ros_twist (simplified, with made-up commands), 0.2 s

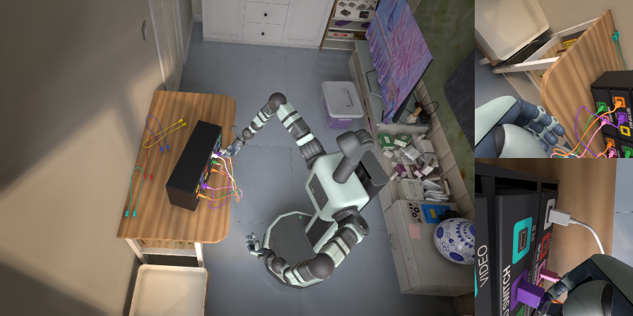R 456 -473 115, 96 25 -10, -9 -5 -99, 0, tips 11 36 104, 13 47 106, 6 37 53, -8 36 47. L 466 63 188, 3 -100 8, -50 5 87, 24, tips 12 -21 104, 18 -58 106, 3 -57 105, -10 -58 102. Base. Camera 759 517 1658, -21 -51 -83, -95 30 5

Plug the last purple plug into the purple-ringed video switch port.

right_twist: {linear: {x: 0.002, y: -0.001, z: 0.000}, angular: {x: 0.00, y: 0.00, z: 0.00}}
right_gripper: {position: 0.000}
right_thumb: {thumb_x: 0.000, thumb_y: 0.000, thumb_z: 0.000}
right_index: {index_x: 0.000, index_y: 0.000, index_z: 0.000}
right_middle: {middle_x: 0.000, middle_y: 0.000, middle_z: 0.000}
right_ring: {ring_x: 0.000, ring_y: 0.000, ring_z: 0.000}
left_twist: {linear: {x: 0.000, y: 0.000, z: 0.000}, angular: {x: 0.00, y: 0.00, z: 0.00}}
left_gripper: {position: 0.024}
left_thumb: {thumb_x: 0.000, thumb_y: 0.000, thumb_z: 0.000}
left_index: {index_x: 0.000, index_y: 0.000, index_z: 0.000}
left_middle: {middle_x: 0.000, middle_y: 0.000, middle_z: 0.000}
left_ring: {ring_x: 0.000, ring_y: 0.000, ring_z: 0.000}
cmd_vel: {linear: {x: 0.000, y: 0.000}, angular: {z: 0.00}}
